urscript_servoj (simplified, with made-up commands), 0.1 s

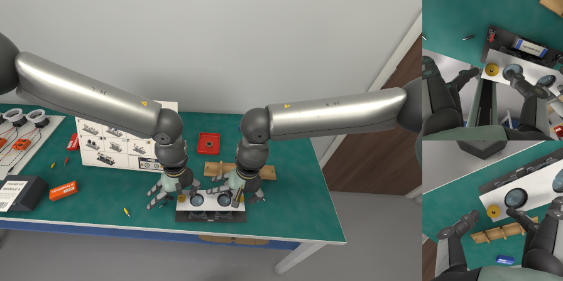R joints 92 27 -109 114 -72 -5 106, 434 -96 925, 0 1 -100, 34 94 1, 49, tips 0 -34 144, 23 101 130, 0 33 146, -23 102 129. L joints 107 19 -128 114 -54 3 -76, 440 95 924, -1 0 -100, 23 -97 0, 49, tips 0 34 145, 23 -101 131, 0 -33 146, -23 -102 129. Torso joints 807. Base. Head 0 48. Camera 135 0 1531, 67 0 -75, 0 -100 0
right: servoj([1.6090, 0.4636, -1.9039, 1.9832, -1.2568, -0.0956, 1.8428])
right: rq_move(155)
right: set_thumb([0.000, -0.034, 0.144])
right: set_index([0.023, 0.101, 0.130])
right: set_middle([0.000, 0.033, 0.146])
right: set_ring([-0.023, 0.102, 0.129])
left: servoj([1.8595, 0.3271, -2.2331, 1.9840, -0.9486, 0.0487, -1.3345])
left: rq_move(156)
left: set_thumb([0.000, 0.034, 0.145])
left: set_index([0.023, -0.101, 0.131])
left: set_middle([0.000, -0.033, 0.146])
left: set_ring([-0.023, -0.102, 0.129])
set_torso([0.807])
set_base([0.000, 0.000, 0.0000])
set_head([-0.0015, 0.8370])

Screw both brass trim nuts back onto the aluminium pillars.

right: servoj([1.6949, 0.4613, -1.9390, 2.0244, -1.2318, -0.0352, 1.8284])
right: rq_move(127)
right: set_thumb([0.000, -0.043, 0.144])
right: set_index([0.023, 0.103, 0.129])
right: set_middle([0.000, 0.041, 0.146])
right: set_ring([-0.023, 0.102, 0.130])
left: servoj([1.9101, 0.3594, -2.2010, 2.0318, -0.9831, 0.0842, -1.2479])
left: rq_move(129)
left: set_thumb([0.000, 0.042, 0.145])
left: set_index([0.023, -0.103, 0.128])
left: set_middle([0.000, -0.040, 0.146])
left: set_ring([-0.023, -0.101, 0.130])
set_torso([0.808])
set_base([0.000, 0.000, -0.0001])
set_head([-0.0029, 0.8365])
